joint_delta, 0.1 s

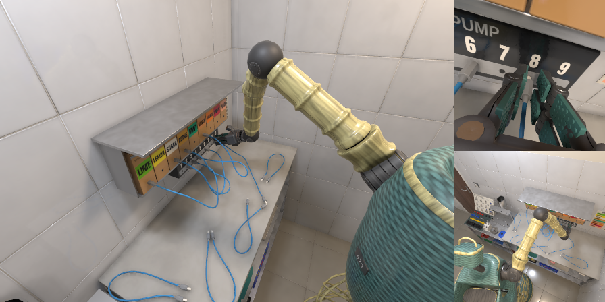R joints 129 21 -42 112 -30 58 -150, 680 -748 247, 84 -36 -41, -39 -92 -1, 16. Torso joints 782. Base. Camera 501 319 919, 10 -81 -57, -99 -10 -2

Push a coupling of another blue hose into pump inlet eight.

R498500501496503500500492 B500500500
